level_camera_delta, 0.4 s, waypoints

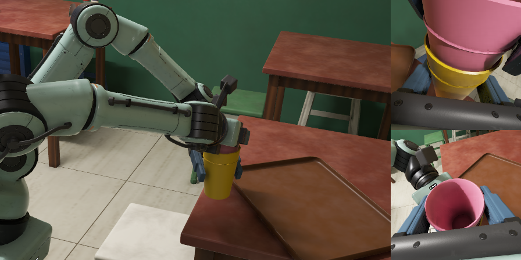R 96 458 958, 29 47 83, 95 0 -32, 79. L 93 543 941, 24 36 -90, -97 0 -26, 70. Camera 682, 3 43 90, 100 -8 0

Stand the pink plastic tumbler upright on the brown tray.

R500480500500500500468 L500504500500500500476
